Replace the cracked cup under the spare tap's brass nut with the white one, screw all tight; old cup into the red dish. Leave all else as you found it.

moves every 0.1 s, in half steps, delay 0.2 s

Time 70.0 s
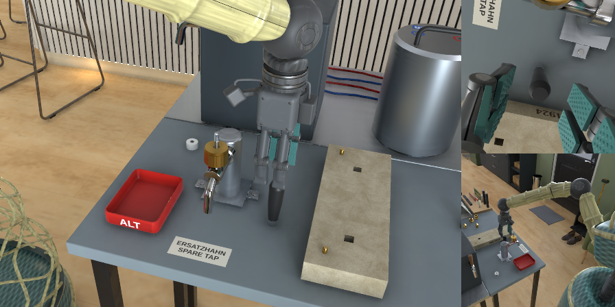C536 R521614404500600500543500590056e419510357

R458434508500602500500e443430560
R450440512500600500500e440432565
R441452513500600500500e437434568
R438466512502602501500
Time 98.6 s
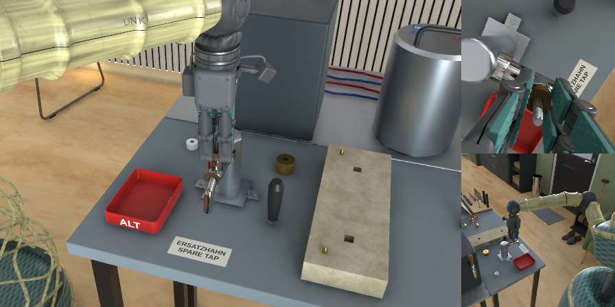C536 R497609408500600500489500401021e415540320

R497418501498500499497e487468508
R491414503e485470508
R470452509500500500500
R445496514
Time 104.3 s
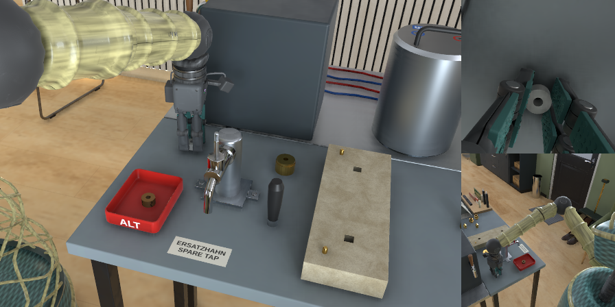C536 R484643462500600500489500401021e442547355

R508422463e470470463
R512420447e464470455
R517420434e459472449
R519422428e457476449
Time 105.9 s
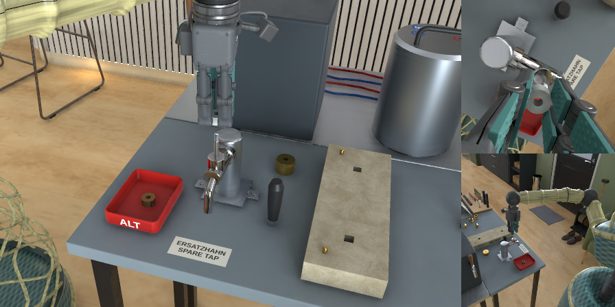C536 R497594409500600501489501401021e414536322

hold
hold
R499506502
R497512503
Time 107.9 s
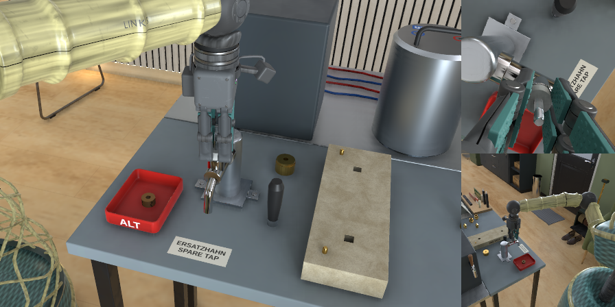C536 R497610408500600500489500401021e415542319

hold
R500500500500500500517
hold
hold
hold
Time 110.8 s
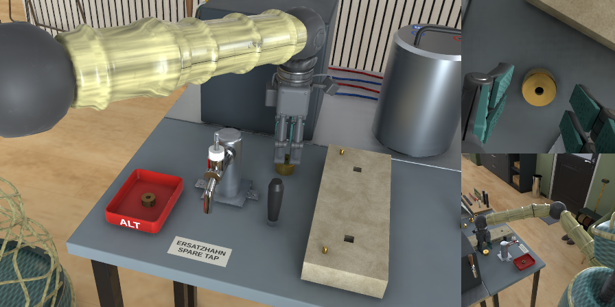C536 R531634444500600500489500401060e447556360

R500534500
R501546498
R501540498
R498522499
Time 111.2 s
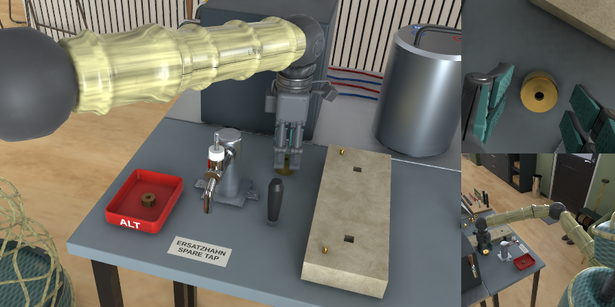C536 R532639444500600500489500401060e447558360

R497508501e503510499
hold
hold
R500498500500500500460
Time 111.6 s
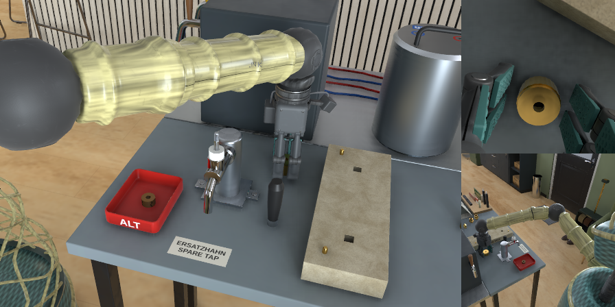C536 R531643443500600500489500401060e448560360

R500498500500500500460
R500500500500500500460
R500500500500500500463
hold
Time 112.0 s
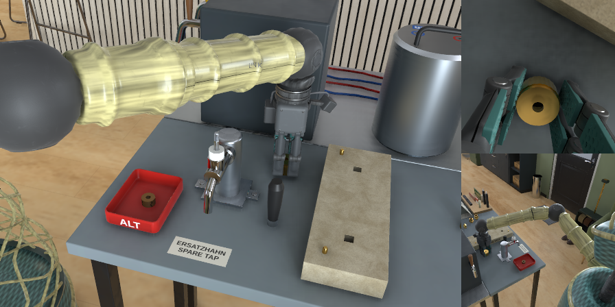C536 R532643443500600500489500401037e448561359

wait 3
R498472499500490500500
R494442494500480500500
R484418484500478500500e483466480
R474412475500478500500e475464467
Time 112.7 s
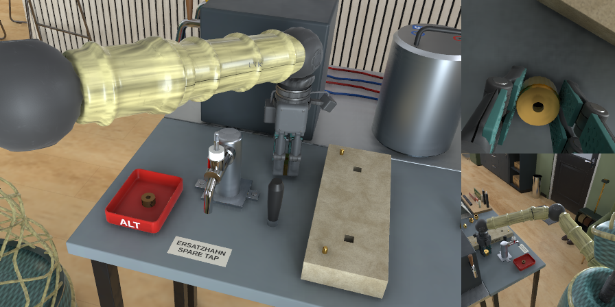C536 R531641443500600500492500400036e448560359

R465414464499478502500e467458458
R459418458499478502500e463462451
R454422454500478500500e461466446
R451428451499476502500e457468444
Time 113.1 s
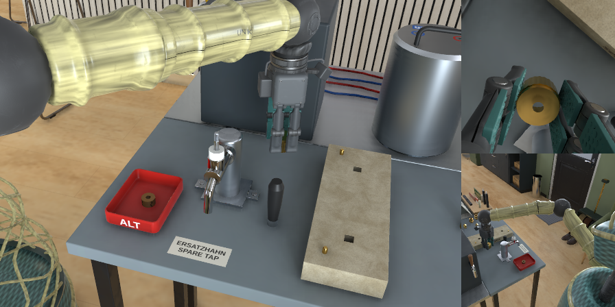C536 R526624438500600500509500400036e442551352

R447432448499476502500e453470443
R446434445499478502500e451474443
R443440442499478502500e448478439
R443444440499478502500e446482439
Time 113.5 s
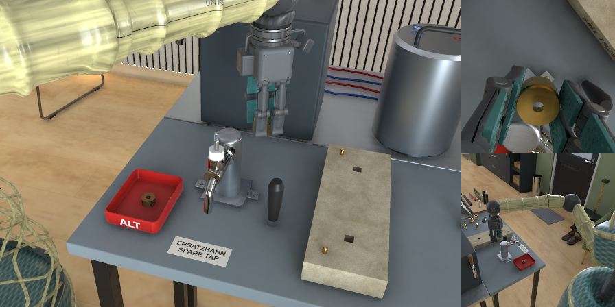C536 R516608427500600500526500404036e432544340

R442452440499478502500e446488439
R443464442497478501500e447494441
R455488456
R474506475499496502500
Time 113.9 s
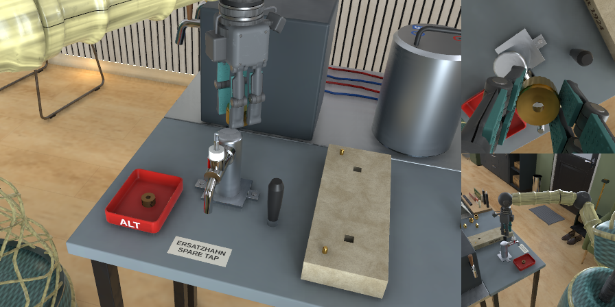C536 R504596414500600500542500409036e421540326

R490510491
R497504497
hold
hold
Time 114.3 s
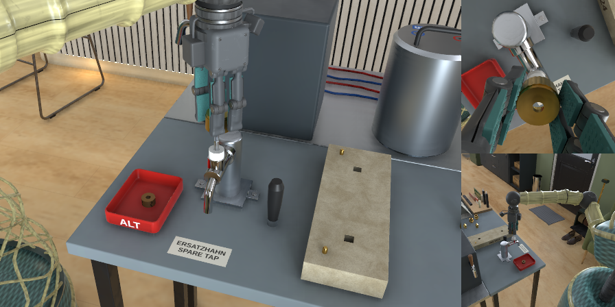C536 R498595408500600500547500412036e415541320

R499518502
R499534502
R497536501
R498526499
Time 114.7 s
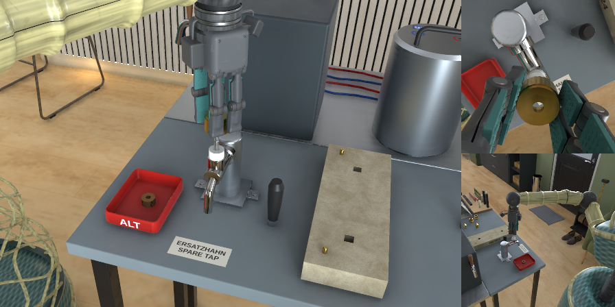C536 R497597408500600500547500412036e415541319

R499516502
R500510500e503512497
R500508500
R500506500
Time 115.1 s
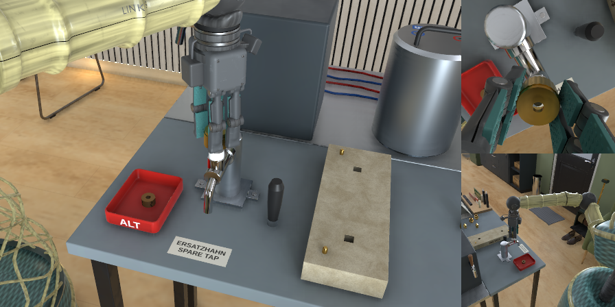C536 R497603408500600500547500412036e416543319

R499502502
R499500502
hold
hold
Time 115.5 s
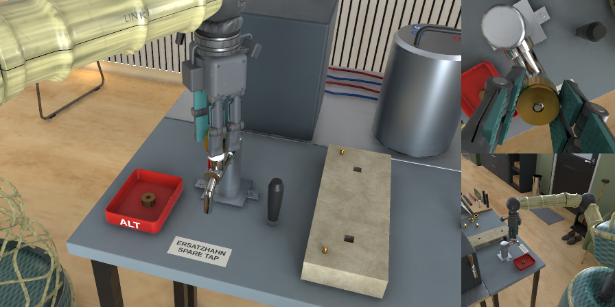C536 R497605408500600500547500412036e416545318

R500514500
R499528502
R499530502
R502520501501506498500
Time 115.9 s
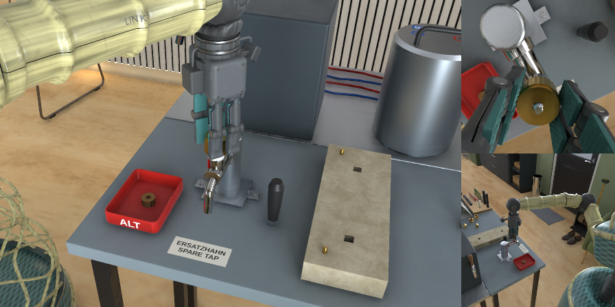C536 R497607408500600500547500412036e416545318

R500510500501544498500e498498499
R502504501501584498500e496484505
R502504501502602501500
R502504501503606499500e493472510
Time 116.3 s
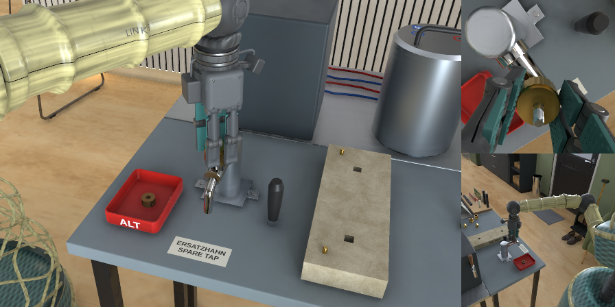C536 R497610408500600500527500404037e417546318

R501504503501606498500
R501504503503606499500e493472510
R501504503503606499500
R501504503503606499500e492470512
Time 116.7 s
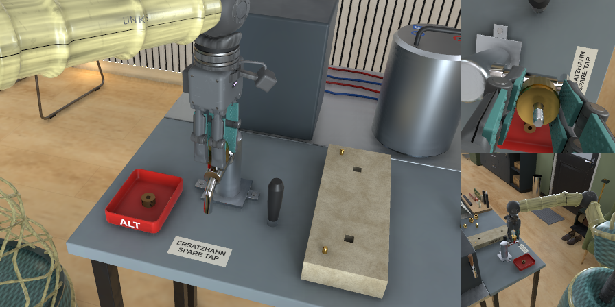C536 R497610408500600500451500413036e415539321

R501504503501606498500
R501504503501606498500e491468516
R501504503501608498500
R501504503501610498500e490462520
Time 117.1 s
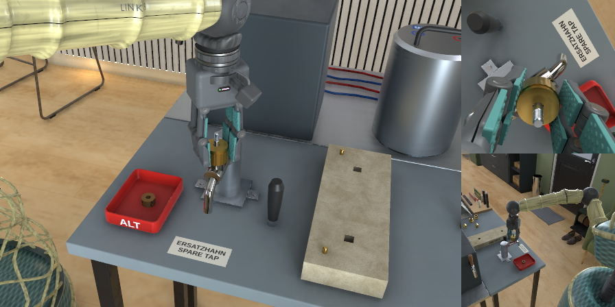C536 R497610408499600500404499473036e413532324

R501504503501610498500
R501504503501610498500e488458525
R501504503501610498500
R501504503501612498500e487454534
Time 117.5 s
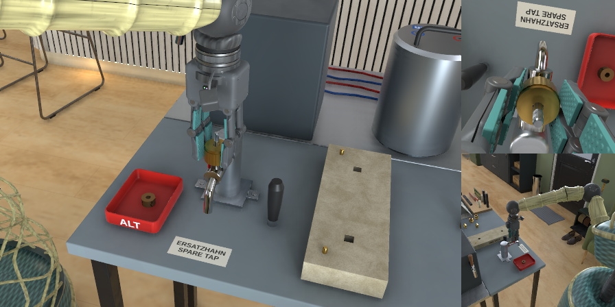C536 R497610408499600500414499551036e411524328

R501504503501612498500
R501504503501610498500e489454543
R501504503500610500500
R501504503500612500500e488452551
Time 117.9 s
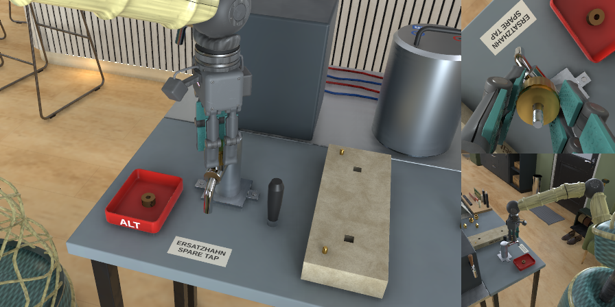C536 R497610408500600500480499598036e408514336

R501504503500612500500
R501504503500610500500e489452562
R501504503500610500500e490454566
R501504503500610500500e488454572
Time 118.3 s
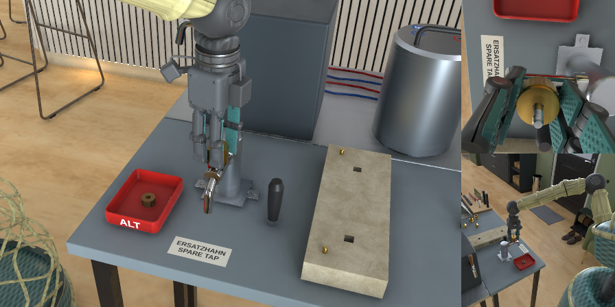C536 R497610408499600501559500581036e406504346

R501504503498612499500e488456578
R502504501498612499500
R502504501498610499500e491460589
R502504501498610499500
